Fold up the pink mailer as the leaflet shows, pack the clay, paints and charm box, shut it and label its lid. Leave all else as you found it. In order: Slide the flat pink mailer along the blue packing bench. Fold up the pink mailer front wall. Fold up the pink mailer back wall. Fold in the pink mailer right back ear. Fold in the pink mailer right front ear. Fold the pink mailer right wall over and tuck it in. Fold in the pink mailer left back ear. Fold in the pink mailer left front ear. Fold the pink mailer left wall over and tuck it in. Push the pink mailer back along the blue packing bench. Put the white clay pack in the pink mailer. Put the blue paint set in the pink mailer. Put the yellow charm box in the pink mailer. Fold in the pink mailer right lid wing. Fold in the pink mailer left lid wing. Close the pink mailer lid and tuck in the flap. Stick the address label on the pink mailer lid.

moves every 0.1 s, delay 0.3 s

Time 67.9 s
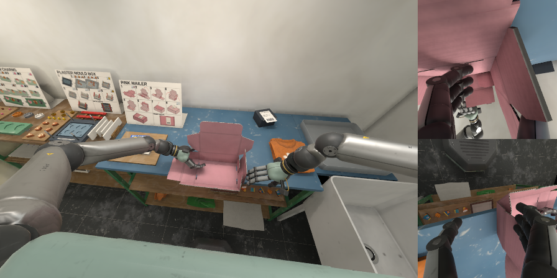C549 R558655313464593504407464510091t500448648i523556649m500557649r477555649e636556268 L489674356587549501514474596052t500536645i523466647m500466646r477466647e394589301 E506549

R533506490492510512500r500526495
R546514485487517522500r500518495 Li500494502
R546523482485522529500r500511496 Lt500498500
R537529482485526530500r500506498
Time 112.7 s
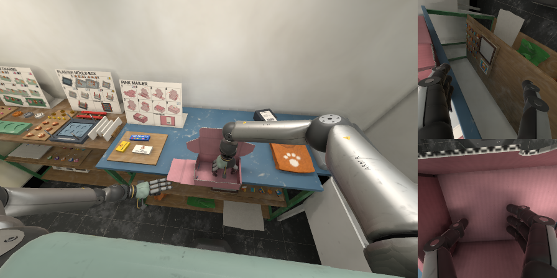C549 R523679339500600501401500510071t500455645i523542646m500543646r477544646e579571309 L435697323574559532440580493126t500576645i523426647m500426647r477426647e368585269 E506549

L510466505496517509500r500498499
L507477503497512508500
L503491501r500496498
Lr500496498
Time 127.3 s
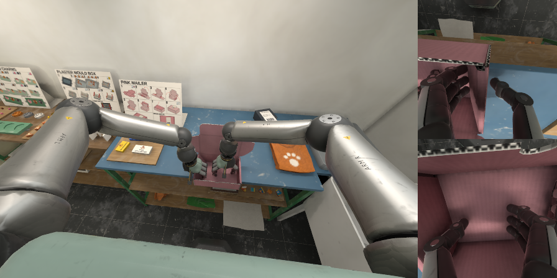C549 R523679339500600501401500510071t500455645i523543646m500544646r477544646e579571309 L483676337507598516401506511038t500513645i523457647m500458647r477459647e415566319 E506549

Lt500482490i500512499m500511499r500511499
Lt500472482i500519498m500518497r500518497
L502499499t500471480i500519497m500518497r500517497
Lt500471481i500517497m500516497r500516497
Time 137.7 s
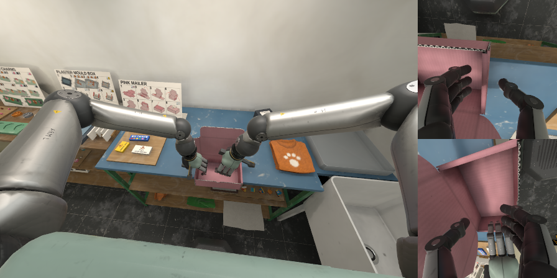C549 R519649333479594526464517408057t500458645i523531647m500533647r477532647e598545301 L484664337510599511401509510049t500530645i523463647m500463647r477463647e413558318 E506549

R491516513504543504500t500502500i500499500m500499500r500499500e460519513 L458475503496500507500
R494509507503527503500t500503500i500500501m500499500r500499500 L472484501497500505500i500504500m500504500r500504500
R498502501502510501500t500499501i500504501m500504501r500504501
Rm500502500 L501499499i500503500
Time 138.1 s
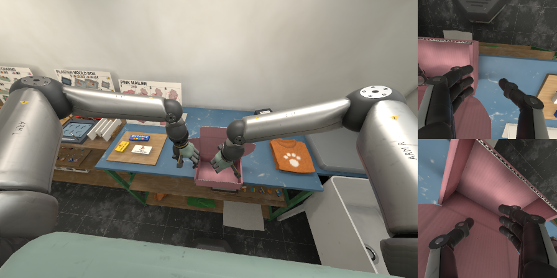C549 R518655338497594535412514454044t500467645i523527646m500528646r477528646e585552307 L472650338504600502401504510046t500530645i523466647m500467647r477467647e406549314 E506549

hold
hold
R500500499
hold
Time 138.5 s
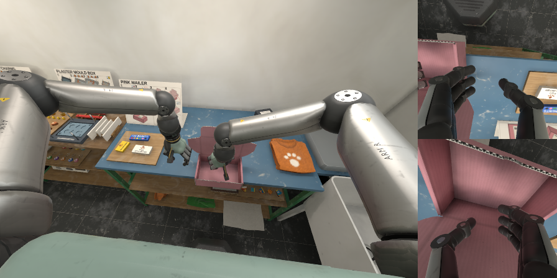C549 R517657340504593538403513477041t500470645i523528647m500528647r477528647e578555309 L465646338500600500400500510043t500531645i523470647m500470647r477470647e403546313 E506549

hold
hold
hold
R501513500 L491500501500506500500t500504500i500497500m500497500r500497500
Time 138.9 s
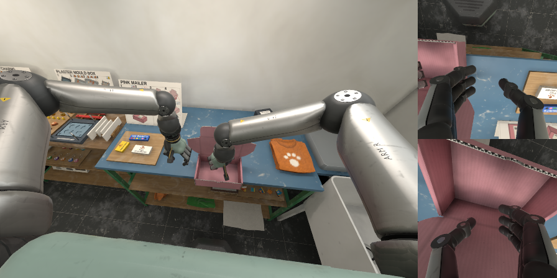C549 R517657340504592538404513477041t500470645i523529647m500529647r477529647e578555309 L465646338500600500400500510042t500531645i523471647m500470647r477470647e403546313 E506549

R501527503 L481501503500513500500t500507500i500493500m500494500r500494500e490497494
R500531504 L477502504500515500500t500510500i500490500m500490500r500490500e486496492
R501529505 L478502504500516500500t500512500i500488500m500489500r500488500e486499492
R502524507 L478502503500515500500r500491500e487500492
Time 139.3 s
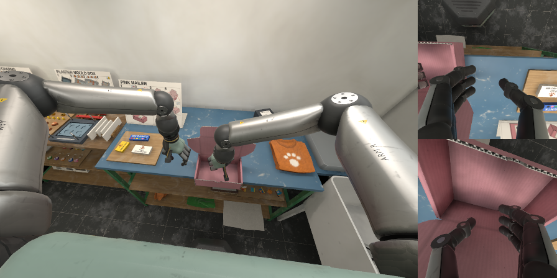C549 R517662341504593538404513477041t500470645i523529647m500529646r477529647e577556309 L462646339500600500401500516045t500532645i523470647m500469647r477470647e402546312 E506549

R502519510 L478501503500515500500m500495500e489497492
R502510516 L478501503500516500500e489499492
R503503522 L477501504500516500500
R504498529 L478502504500515500500
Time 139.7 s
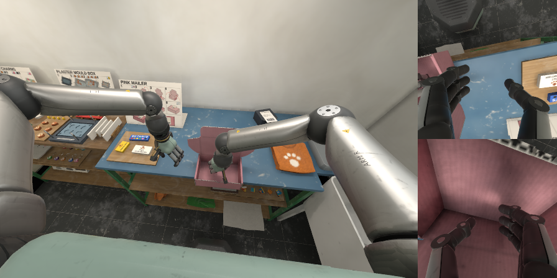C549 R518674344504593538404513477041t500470645i523529647m500529646r477529647e576565309 L453648341500600500408500538066t500543645i523458647m500459647r477458647e396545308 E506549

R505499535 L478502504500515501500
R505499539 L478502503500515501500
R505499538 L479501504501515500500
R505498537500501501500e484502502 L478501504501515500500
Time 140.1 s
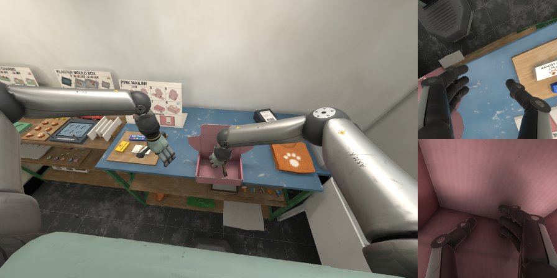C549 R519675355504593538404513477041t500470645i523529646m500529646r477529647e575566309 L442649343501600499419501559069t500544645i523457647m500458647r477457647e390545304 E506549

R505499537 L478501503500515500500
R505499539 L478502503500516500500
R505497533 L479502503500515500500
R503483516500502500500 L479501504500515501500e495497495
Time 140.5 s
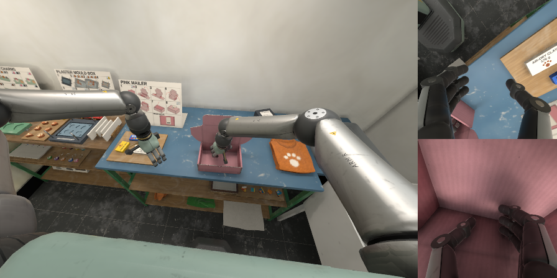C549 R521675373503593537403513478041t500470645i523528646m500529646r477529647e570567310 L432650345500600500435500576069t500544645i523457647m500458647r477457647e385545300 E506549

R500469496498504501500 L478501504500516501500
R499459487492512504500 L479500503500516500500
R500455486487518507500 L479501502500515500500e493508494
R504455487487515508500 L478502504500515500500
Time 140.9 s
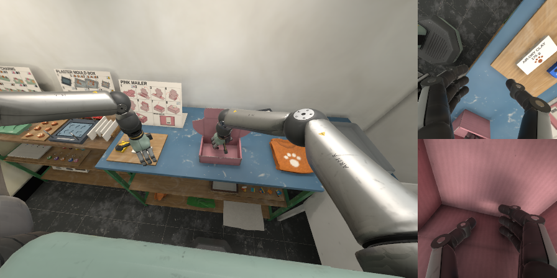C549 R522671383504593536403512479041t500470645i523528646m500529646r477529647e564568310 L423651347500600500454500589069t500544645i523457647m500458647r477457647e382545296 E506549

R513458488490507508500e520477500 L477503504500515500500
R527462487497491508500e549474493 L479501504501515500500
R538466486505477508500 L480500503501515500500e495505495
R544468485509471508500 L480500503500516501500e496509496
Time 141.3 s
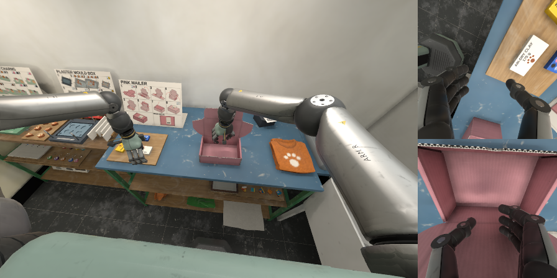C549 R522652378500598521400500498041t500470645i523529646m500529646r477529647e567559311 L413652349501600499476501597069t500544645i523457647m500458647r477457647e379546293 E506549

R543470484510469508500 L479501503500515501500
R543469485510467508500e562486464 L477501504500515500500
R542470486510467508500 L478502503500514500500
R543471487510468508500 L487502502500509500500
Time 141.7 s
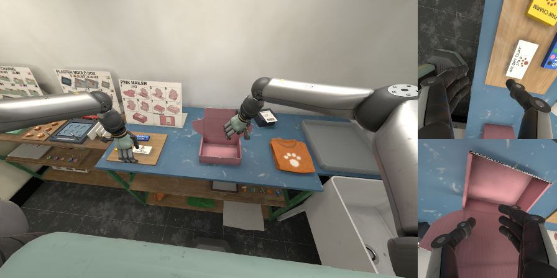C549 R537638372482595525407491465041t500470645i523529646m500529646r477529647e594548304 L403653351500600500500500600069t500544645i523457647m500458647r477457647e375547290 E506549

R543472487509468508500 L497500500
R544470487510467508500
R543471487510467508500 L501498499
R542472487509468508500
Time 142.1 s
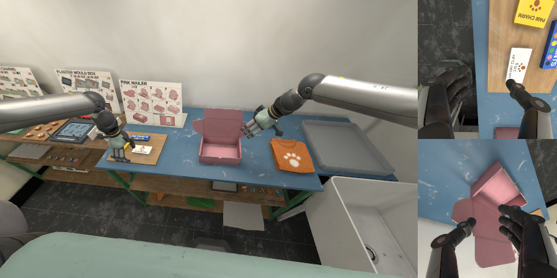C549 R555626366459588524435490425041t500470645i523529646m500529646r477529647e619544287 L395654352501600499516500599069t500544645i523457647m500458647r477457647e375548290 E506549

R539474489509470508500
R523483493506482505500
R507494497502493501500
hold
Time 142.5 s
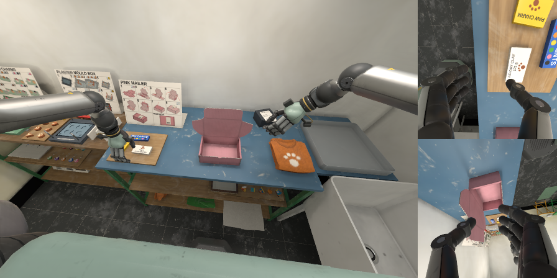C549 R572613361439579511479497402041t500470645i523529646m500529646r477529647e627540277 L395654352500600500516500599069t500544645i523457647m500458647r477457647e374548290 E506549

hold
hold
hold
L501499498
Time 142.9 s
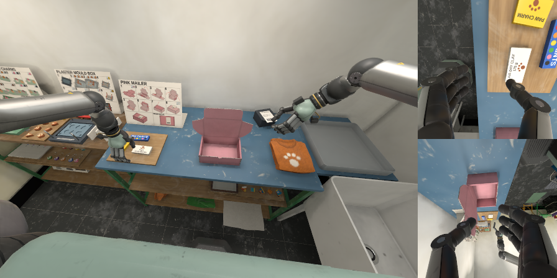C549 R576610360436576507490501400041t500470645i523529646m500529646r477529647e627538277 L395654352500600500516500599069t500544645i523457647m500458647r477457647e375548290 E506549

hold
L500499498
hold
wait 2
B503500501
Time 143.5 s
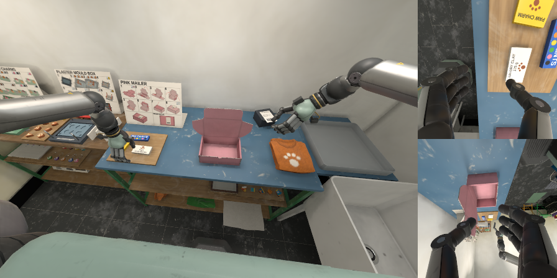C549 R576610360436577507490500400041t500470645i523529646m500529646r477529647e627538277 L395654352500600500516500599069t500544645i523457647m500458647r477457647e374548289 E506549

B513500500
B525500499
R501501503 B535500498
B539500497
B537500497
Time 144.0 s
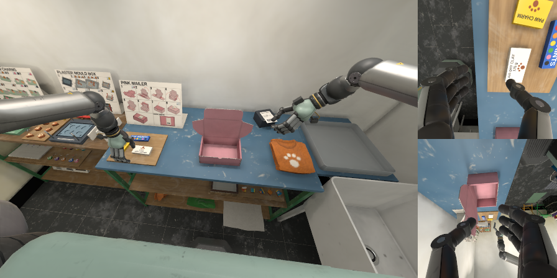C549 R576610360436577507490501401041t500470645i523529646m500529646r477529647e627538279 L395654353500600500516500599069t500544645i523457647m500458647r477457647e375548291 E506549

B529500498
B517500499
hold
L500496495501500500500
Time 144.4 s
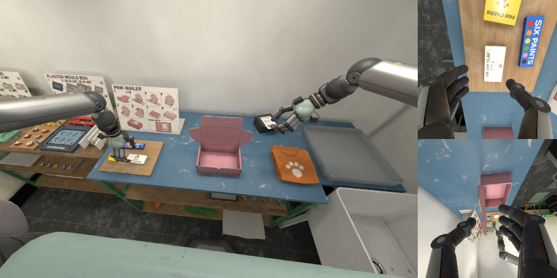C549 R576611360436577506490500401041t500470645i523529646m500529646r477529647e626538276 L395655352500600499516501599069t500544645i523457647m500458647r477457647e375548288 E506549

hold
hold
hold
hold
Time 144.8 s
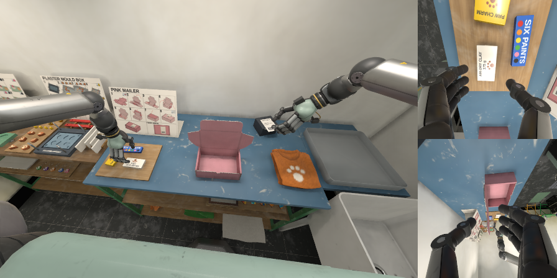C549 R576609359436577507490501400041t500470645i523529646m500529646r477529647e627538276 L395654351500600500516500599069t500544645i523457647m500458647r477457647e374548288 E506549

hold
hold
hold
hold
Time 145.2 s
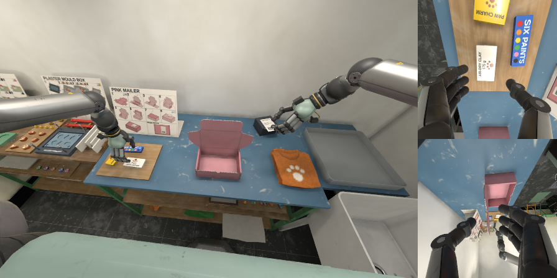C549 R576610360436577507490500400041t500470645i523529646m500529646r477529647e627538277 L395654352500600500516500599069t500544645i523457647m500458647r477457647e375548289 E506549

L501520499500499500500e502514505
L501540498500498500500e505524509
L499543496500498500500
L500534498
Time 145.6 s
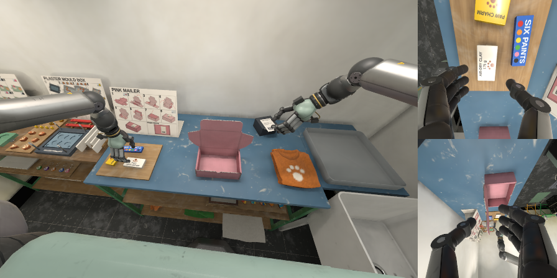C549 R576610360436577507490501401041t500470645i523529646m500529646r477529647e627538277 L395654352500600500516500599069t500544645i523457647m500458647r477457647e374548290 E506549

L500528497501499500500
L501522498
L501512499
hold
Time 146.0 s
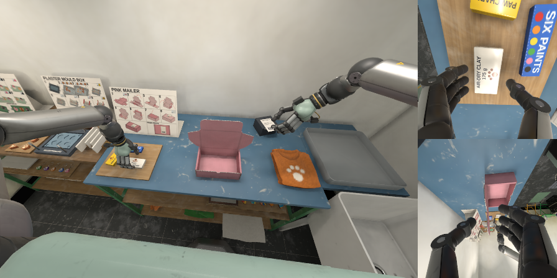C549 R576610360436577507490500400041t500470645i523529646m500529646r477529647e627538277 L395670351500600499513501599069t500544645i523457647m500458647r477457647e377557292 E506549

hold
hold
Lt500498500i500502500m500502500r500502500
Lt500495500i500505500m500505500r500505500
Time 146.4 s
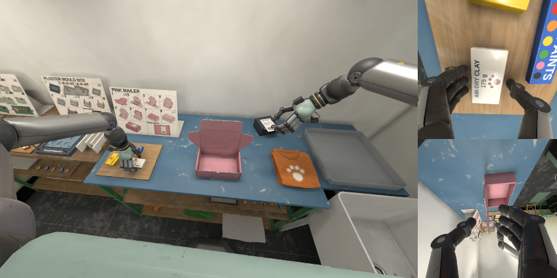C549 R576610360436577507490501401041t500470645i523529646m500529646r477529647e627538277 L395676352500600500513500599070t500544645i523457647m500457647r477457647e378560294 E506549

hold
Lt500495500i500505500m500505500r500505500
Lt500495500i500505500m500505500r500505500
Lt500495500i500505500m500505500r500505500
Lt500495500i500505500m500505500r500505500
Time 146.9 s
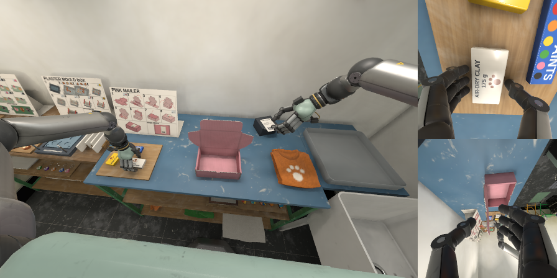C549 R576610360436577507490500401041t500470645i523529646m500529646r477529647e627538277 L395676351500600500513500599064t500541645i523459647m500460647r477459646e378560294 E506549

Lt500495500i500505500m500505500r500505500
Lt500495500i500505500m500505500r500505500
Lt500499500i500505500m500505500r500505500
Li500501500m500501500r500501500
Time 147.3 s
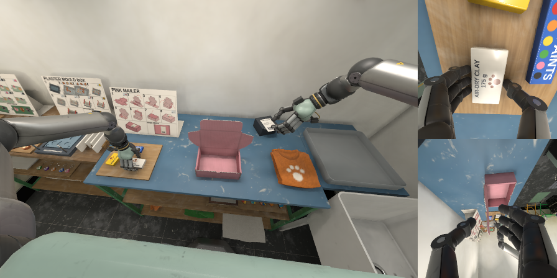C549 R576610360436577507490500401041t500470645i523529646m500529646r477529647e627538277 L395676352500600500513500599056t500537645i523463647m500463647r477463646e378560294 E506549

Lt500492499i500503500m500503500r500503500
L499501499t500485497i500506499m500506499r500506499
Lt500480495i500509498m500509498r500509498
Lt500482495
Lt500482495i500511498m500511498r500511498
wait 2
L499482499
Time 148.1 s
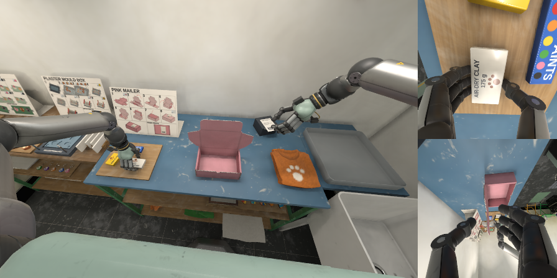C549 R576610360436577507490500400041t500470645i523529646m500529646r477529647e627538277 L395676351500600500513500599051t500534645i523465646m500465646r477465646e378560294 E506549

L500464499
L506458499501496500500
L514463498500489500500
L529473500500479500500e507489508
L543483502500469500500
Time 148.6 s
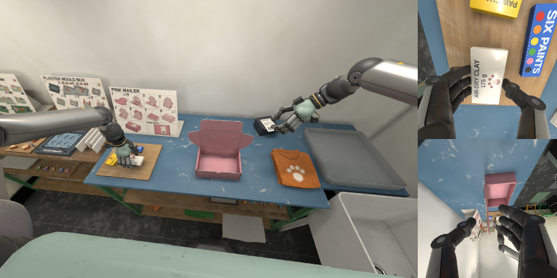C549 R576610360436577507490500400041t500470645i523529646m500529646r477529647e627538277 L396667351500600500512500599051t500534645i523465646m500465646r477465646e376557291 E506549

L551489502499463500500
L554491502500460500500
L554492501500459500500
L554491500500459500500
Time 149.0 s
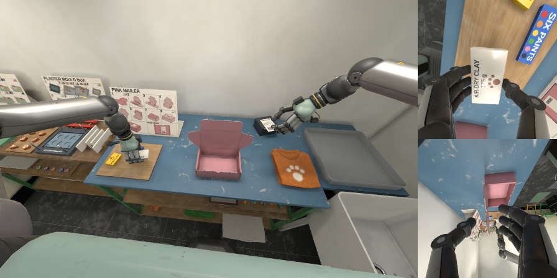C549 R576610360436577507490500401041t500470645i523529646m500529646r477529647e627538277 L410657352500600500476500597051t500534645i523465646m500465646r477465646e377552293 E506549

L553491501500460500500e530502525
L554492501500460500500e534495526
L553493501500462500500e536492525
L552493501501467500500e539491523
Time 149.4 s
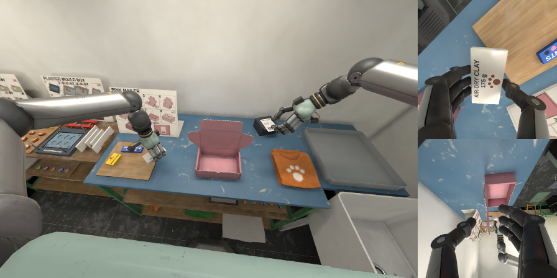C549 R576610360436577507490500400041t500470645i523529646m500529646r477529647e627538277 L433654353500600500425500566051t500534645i523465646m500465646r477466646e386554302 E506549

L555496499501474499500e543494522
L554499498500483499500
L554501497500491499500e544501517
L554503496e548498515
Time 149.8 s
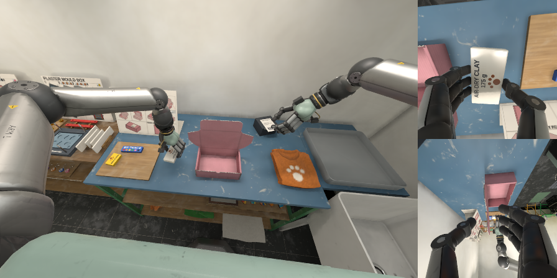C549 R576610360436577507490500401041t500470645i523529646m500529646r477529647e627538277 L457652354499600500402499519051t500534645i523465646m500465646r477466646e401551312 E506549

L554502497e550499513
L554502497
L554503496
L549504495500500500500
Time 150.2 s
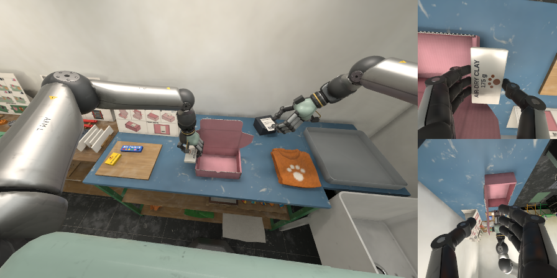C549 R576609360436577507490500401041t500470645i523529646m500529646r477529647e627537276 L481652353500600500400500508051t500534645i523465646m500465646r477466646e420549320 E506549

L531501497
hold
hold
hold
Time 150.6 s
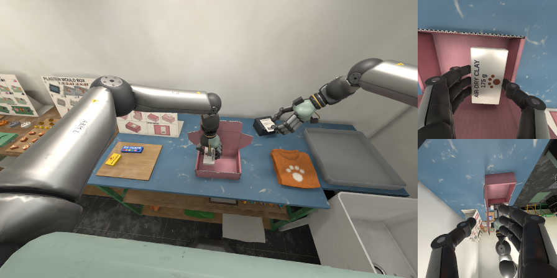C549 R576611360436577507490500401041t500470645i523529646m500529646r477529647e626538277 L503655352500600500400500508051t500534645i523465646m500465646r477465646e440553323 E506549

hold
hold
L501499500
hold
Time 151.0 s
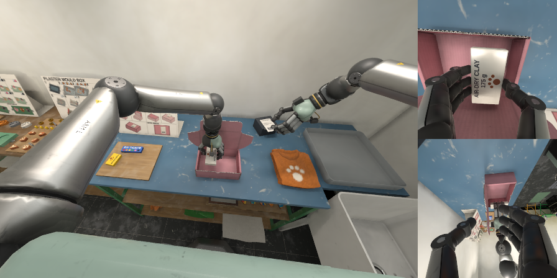C549 R576610360436577507490500400041t500470645i523529646m500529646r477529647e627538277 L504655352500600500400500508051t500534645i523465646m500465646r477466646e443554323 E506549

hold
hold
L500518501
L502537502
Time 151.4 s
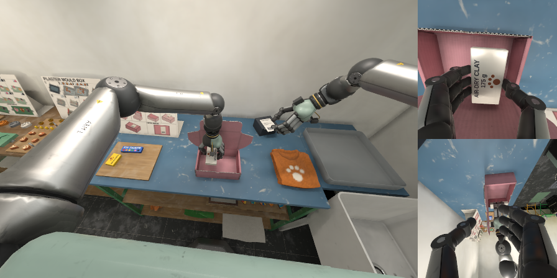C549 R576610360436576507490500401041t500470645i523529646m500529646r477529647e626538277 L504655353500600500400500508051t500534645i523465646m500465646r477466646e443554323 E506549

L502545500e515527498
L500542500e514526498
L499532499e510520497
L499520498
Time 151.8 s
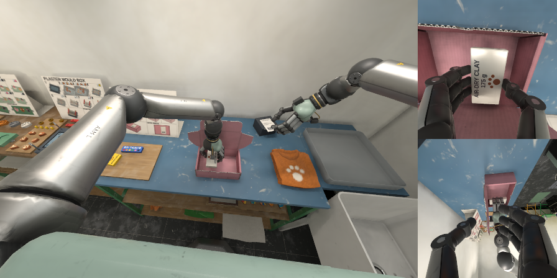C549 R576610360436577507490500401041t500470645i523529646m500529646r477529647e626538277 L505666354500600500400500508051t500534645i523465646m500465646r477466646e445559323 E506549

L498509499
hold
hold
hold
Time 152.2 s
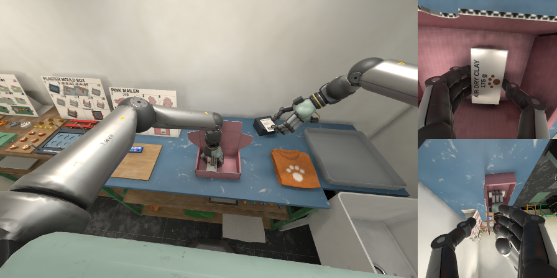C549 R576610360436577507490500400041t500470645i523529646m500529646r477529647e626538276 L504679353500600500400500508051t500534645i523465646m500465646r477466646e449567322 E506549

L499499499t500487497i500508499m500508499r500508499
Lt500496499i500503500m500503500r500503500
Lt500501500i500499500m500499500r500499500
hold
Li500499500m500499500r500499500
Lt500500499i500499500m500499500r500499500
Lt500502500i500496500m500497500r500497500
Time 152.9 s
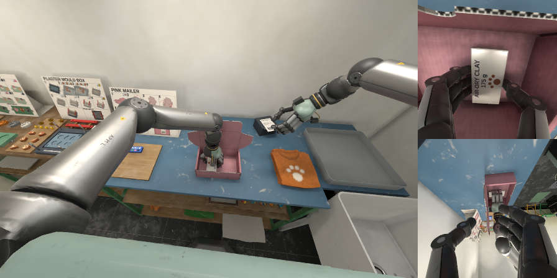C549 R576610360436577507490500401041t500470645i523529646m500529646r477529647e626538277 L504679354500600500400500508053t500536645i523464646m500465646r477465646e449568322 E506549

Lt500508500i500492500m500492500r500493500
Lt500512500i500490500m500491500r500492500
Lt500509500i500494500m500494500r500494500
Lt500505500i500498500m500498500
Lt500501500r500499500
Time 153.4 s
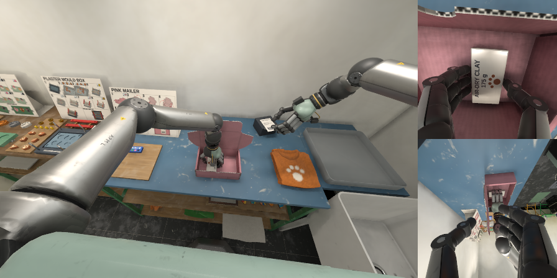C549 R576610360436577507490500401041t500470645i523529646m500529646r477529647e626538277 L504679354500600500400500508062t500539645i523459646m500460646r477460646e449568322 E506549

Li500501500
hold
L499495499
L499476499
L498456499
L495449498
